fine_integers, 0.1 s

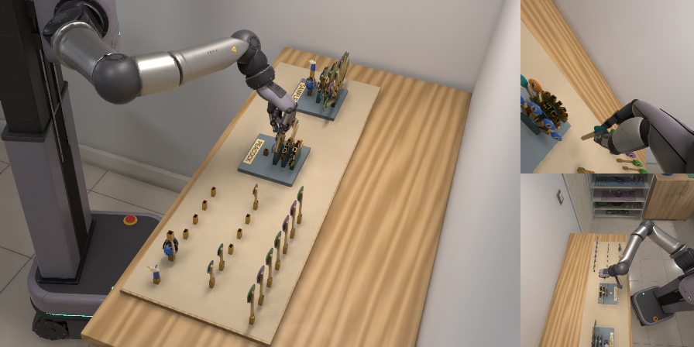R 526 -254 172, -4 -11 -99, 92 -39 0, 0, tips 13 32 104, 13 49 105, 6 37 53, -8 35 47. Base. Camera 447 -1345 1015, 3 74 -67, 100 1 6
52618,-25434,17184,25565,16952,-1539,0,1294,3213,10417,1349,4851,10495,585,3721,5312,-827,3531,4724,0,0,0

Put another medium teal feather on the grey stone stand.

54871,-20092,17309,25370,16822,-1963,0,1462,4302,10020,1519,3940,10127,583,3727,5311,-825,3552,4697,5,12,2
